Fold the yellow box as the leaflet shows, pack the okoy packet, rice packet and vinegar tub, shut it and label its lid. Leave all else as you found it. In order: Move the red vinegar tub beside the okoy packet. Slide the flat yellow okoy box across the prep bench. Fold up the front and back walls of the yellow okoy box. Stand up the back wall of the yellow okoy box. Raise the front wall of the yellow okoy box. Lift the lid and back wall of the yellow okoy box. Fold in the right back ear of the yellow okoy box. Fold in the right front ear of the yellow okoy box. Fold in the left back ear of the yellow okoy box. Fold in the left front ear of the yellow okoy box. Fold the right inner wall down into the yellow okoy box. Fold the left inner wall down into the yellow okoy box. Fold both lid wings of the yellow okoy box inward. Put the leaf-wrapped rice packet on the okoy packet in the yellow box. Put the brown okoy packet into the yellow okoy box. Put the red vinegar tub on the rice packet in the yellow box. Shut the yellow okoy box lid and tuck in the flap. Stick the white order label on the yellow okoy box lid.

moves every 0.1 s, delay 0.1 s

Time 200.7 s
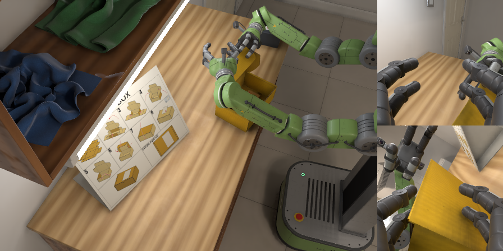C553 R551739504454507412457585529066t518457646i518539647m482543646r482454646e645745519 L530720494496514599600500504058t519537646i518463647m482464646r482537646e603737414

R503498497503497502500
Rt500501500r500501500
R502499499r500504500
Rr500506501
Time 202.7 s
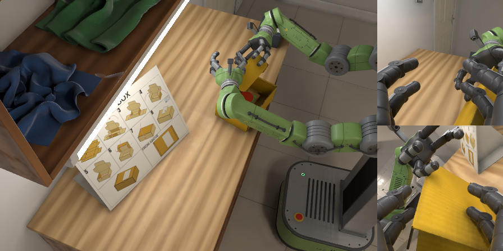C553 R561738496449513415439565546074t518455646i518545647m482545646r482456647e657751511 L539726487503514599600499497058t519537646i518463647m482464646r482538647e609742410

R510505492509500511500 L513510490r500498500
R510506492508500512500r500502500 L513510490
R510507492508499512500m500500501 L513510491
R510507493509499511500m500501500r500502500 L513510491r500497499
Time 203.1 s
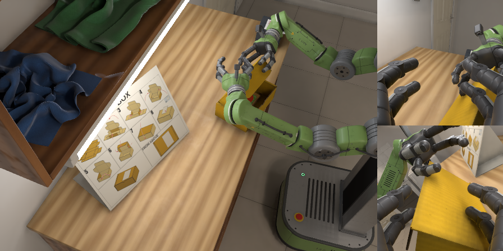C553 R565741493446515417430548554074t518455646i518545647m482544646r482456647e662754507 L545729483503514599600499497058t519537646i518463647m482464646r482538647e615745408

R508506494507500509500 L508507495497502497500t500506500i500494500m500494500r500504499
R505504496504500506500 L501502501491505490500t500511500i500489500m500488500r500511499
R502503498503500504500 L497501507485509484500t500516500i500484500m500484500r500519499
R502503499502500503500m500499500 L498506509482510480500t500517500i500483500m500482500r500521500
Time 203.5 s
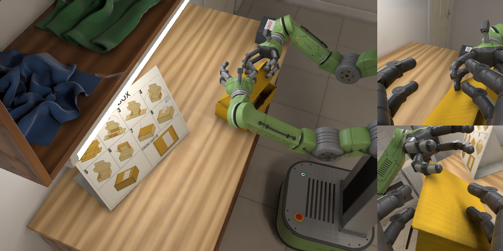C553 R567743491445516418425534557074t518455646i518545647m482546647r482455647e665755505 L547731482510521597599489492074t519545647i518455647m482456646r482544646e610741409

R502503499502500502500 L501513510480510478500t500517500i500482500m500482500r500518500
R503502498502500502500r500502500 L504518509479510477500r500510500
R503502498502500502500 L504521509479511477500r500504500
R503502498502500502500m500498500 L503523508480511478500
